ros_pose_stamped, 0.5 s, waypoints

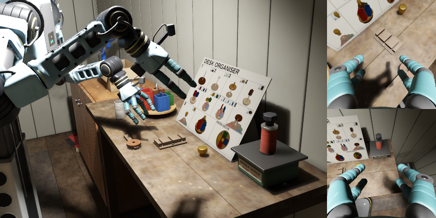R 471 -359 329, 68 10 -73, 15 -99 0, 69, tips 19 -42 131, 19 43 131, -19 42 131, -19 -42 131. L 405 66 98, 49 -26 -83, -50 -87 -2, 76, tips 18 46 131, 19 -46 131, -19 -46 131, -19 46 131. Base. Camera 319 -1172 567, 12 93 -34, 99 -15 -5
right_pose: {position: {x: 0.4711, y: -0.3589, z: 0.3292}, orientation: {x: -0.927, y: -0.067, z: -0.367, w: 0.029}}
right_gripper: {position: 0.0687}
right_thumb: {thumb_x: 0.0192, thumb_y: -0.0424, thumb_z: 0.1306}
right_index: {index_x: 0.0186, index_y: 0.0425, index_z: 0.1313}
right_middle: {middle_x: -0.0186, middle_y: 0.0424, middle_z: 0.1313}
right_ring: {ring_x: -0.0186, ring_y: -0.0418, ring_z: 0.1312}
left_pose: {position: {x: 0.4048, y: 0.0662, z: 0.0979}, orientation: {x: 0.924, y: -0.251, z: 0.280, w: 0.066}}
left_gripper: {position: 0.0758}
left_thumb: {thumb_x: 0.0184, thumb_y: 0.0462, thumb_z: 0.1314}
left_index: {index_x: 0.0186, index_y: -0.0458, index_z: 0.1314}
left_middle: {middle_x: -0.0186, middle_y: -0.0462, middle_z: 0.1315}
left_ring: {ring_x: -0.0186, ring_y: 0.0461, ring_z: 0.1313}
base: {forward: 0.0000, left: 0.0000, turn_left: 0.000}

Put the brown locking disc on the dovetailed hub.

right_pose: {position: {x: 0.4712, y: -0.3588, z: 0.3292}, orientation: {x: -0.927, y: -0.067, z: -0.367, w: 0.029}}
right_gripper: {position: 0.0691}
right_thumb: {thumb_x: 0.0191, thumb_y: -0.0428, thumb_z: 0.1306}
right_index: {index_x: 0.0186, index_y: 0.0424, index_z: 0.1312}
right_middle: {middle_x: -0.0186, middle_y: 0.0426, middle_z: 0.1313}
right_ring: {ring_x: -0.0186, ring_y: -0.0429, ring_z: 0.1312}
left_pose: {position: {x: 0.3587, y: -0.0129, z: 0.0516}, orientation: {x: 0.865, y: -0.354, z: 0.329, w: 0.135}}
left_thumb: {thumb_x: 0.0184, thumb_y: 0.0464, thumb_z: 0.1313}
left_index: {index_x: 0.0186, index_y: -0.0459, index_z: 0.1313}
left_middle: {middle_x: -0.0186, middle_y: -0.0465, middle_z: 0.1314}
left_ring: {ring_x: -0.0186, ring_y: 0.0465, ring_z: 0.1313}
